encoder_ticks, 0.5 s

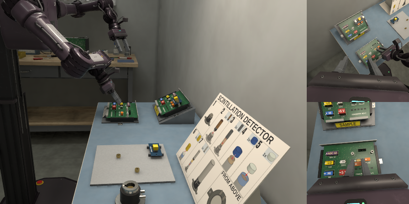R joints 47 22 -84 100 -58 -72 -38, 439 1 893, 55 -1 -84, -1 -100 0, 20. L joints 95 75 -86 126 -67 0 -78, 469 211 1139, 38 -33 -87, -65 -76 0, 60. Torso joints 844. Base. Camera 439 -1279 1321, 14 94 -32, 99 -13 4
2581,2295,1088,3190,1386,1229,1611,20,3125,2905,1071,3486,1289,2049,1157,60,844,0,0,2048

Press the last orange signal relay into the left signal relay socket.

2637,2289,991,3129,1513,1296,1566,0,3125,2906,1072,3487,1289,2049,1158,60,844,0,0,2048
